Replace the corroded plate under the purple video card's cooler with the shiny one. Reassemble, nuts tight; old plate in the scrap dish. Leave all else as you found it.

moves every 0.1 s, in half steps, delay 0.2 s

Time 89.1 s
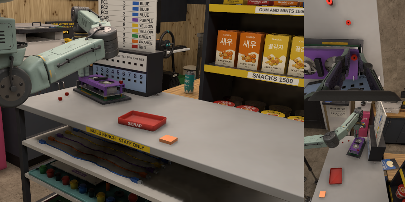C517 R426579613500600500456500590022e461535531

R503500500500622500500e500484492
R500500500500622500500
R500500500500622500500
R500500500500622500500
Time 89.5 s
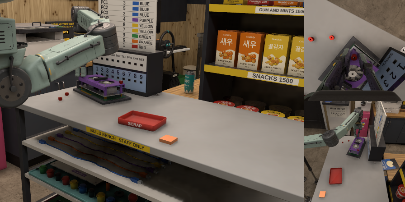C517 R426579612500600500542500591022e461532530

R501500499500622500500e500488494
R501500499500620500500
R500500500500620500500e496482496
R500500500500620500500
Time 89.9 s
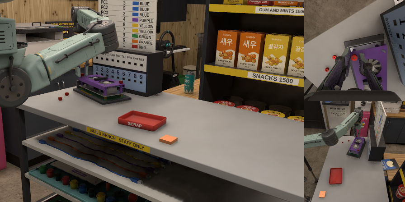C517 R426579612500600500599500513022e460530530

R499498499500620500500e495480494
R499500499500620500500
R500500500501622501500
R500500500501622501500
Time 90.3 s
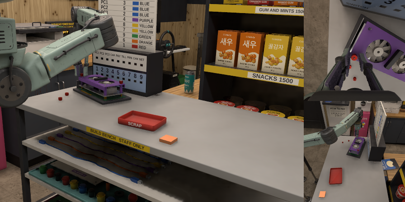C517 R426579612501600500579499439022e459526529

R500500500500614500486e503510503
R499500499499570501500
R500502500499526501500
R500500500500506500500
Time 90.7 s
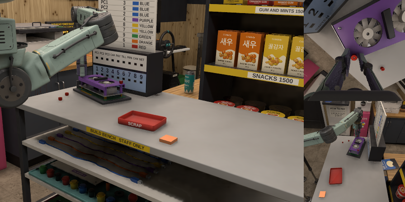C517 R426579612500600500505500400019e460527529

hold
hold
hold
hold
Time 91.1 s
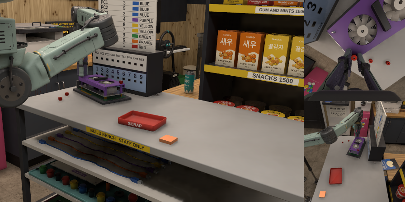C517 R426579612500600500502500400013e460527529

R500500500500450500500
R500500500500400500500e504514502
R500498500500380500500
R500498500500378500500e504518504
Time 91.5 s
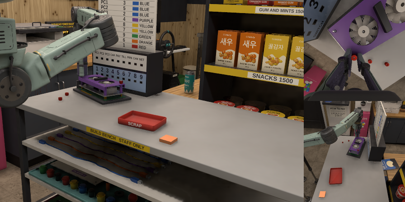C517 R426579612500600500527500404013e460529529

R500498500500376500500e503516506
R500500500500380500500
R500500500500380500500e503512503
R500498500500378500500
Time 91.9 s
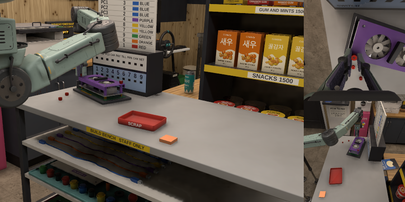C517 R426579612501600500596499472013e461533530

R500500500500376500500e501512504
R499500501500378500500
R499500501500380500500e498510504
R499500501500380500500
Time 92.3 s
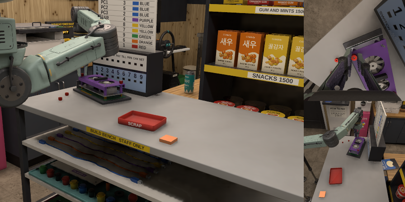C517 R426579612500600500582500558013e461536531

R500500500500380500500e501508501
R500500500500378500500
R500500500500378500500e500508503
R500500500500376500500
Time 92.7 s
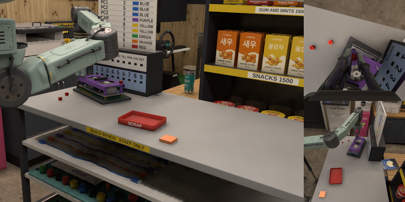C517 R426579612500600500507500600013e461538532

R500500500500380500500e500508503
R500500500500376500500
R500500500500376500500e498506504
R500500500500380500500
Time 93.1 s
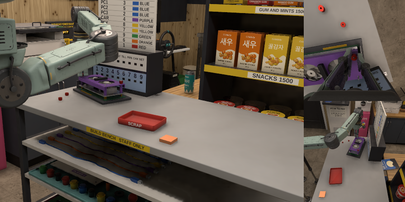C517 R426579612500600500426500567013e461540532

R500500500500380500500e500504500
R500500500500384500510
R500500500500428500509
R500500500500474500500
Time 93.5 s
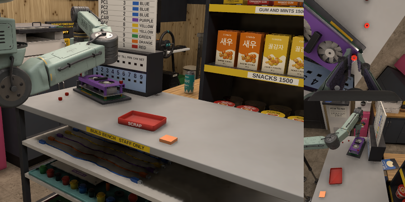C517 R426579612500600500401500486015e461541533

hold
R500500500501508501500
R500500500501550501500e503494497
R500500500500596500500
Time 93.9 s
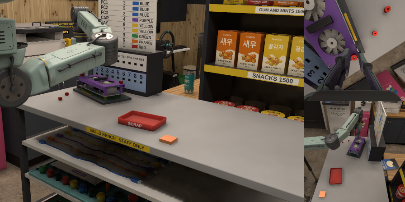C517 R426579612500600500403500475022e461542533

R500500500500620500500e500488497
R499500501500620500500
R501498501500624500500
R500500500500624500500e500492497
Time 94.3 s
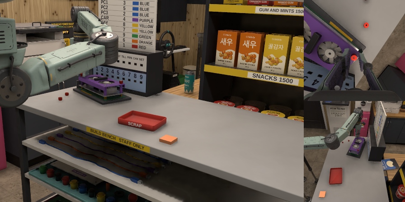C517 R426579612500600500409500541022e461540532

R500500500499620501500
R500500500500622500500e499488499
R500500500500620500500
R501500499500620500500e500486497
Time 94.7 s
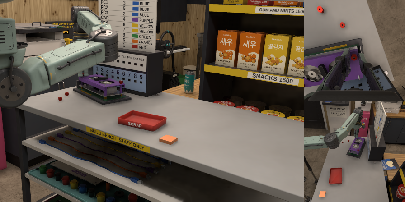C517 R426579613500600500487500599022e461538532

R501500499500622500500
R500500500500624500500e499486496
R500500500500624500500
R500498500500624500500e499486496
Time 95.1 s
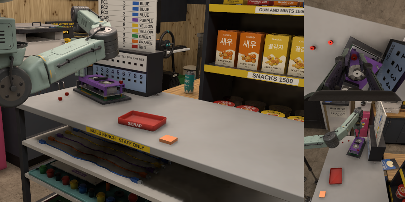C517 R426579612500600500569500573022e461536531

R500500500500620500500
R500500500501620501500e500484494
R500500500501622501500
R501498499500622500500e497482494
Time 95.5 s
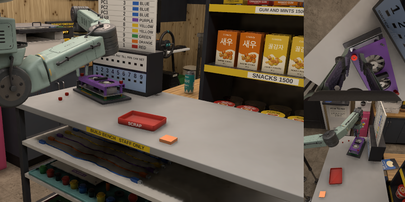C517 R426579612501600500600499502022e461533530

R499500499499620501500
R500500500500622500500e496482496
R500500500500624500500
R500500500500624500500e496480493
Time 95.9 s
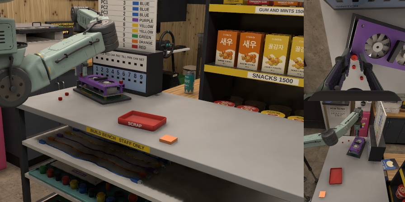C517 R426579612500600500565500424022e460530530

R499500499501622501500
R500500500500620500500e495480494
R500500500500624500500
R499500501500614500486e492478494
